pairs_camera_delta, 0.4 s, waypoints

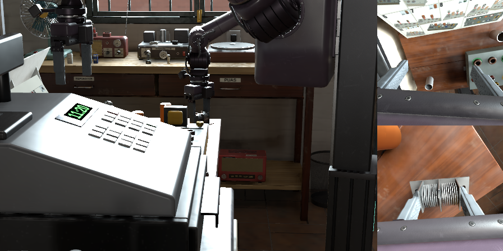R 39 -29 2181, 1 97 25, 67 -19 71, 62. L -262 -117 1410, 0 97 25, 33 -24 91, 110. Base. Camera 561, 0 -97 -26

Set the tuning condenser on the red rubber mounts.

R: position x=-3 y=-76 z=-45 rotation rx=-0.1 ry=-16.2 rz=-3.8 grip=-13 | L: position x=+0 y=+0 z=+0 | base forward=+0 left=+0 turn_left=+0.0
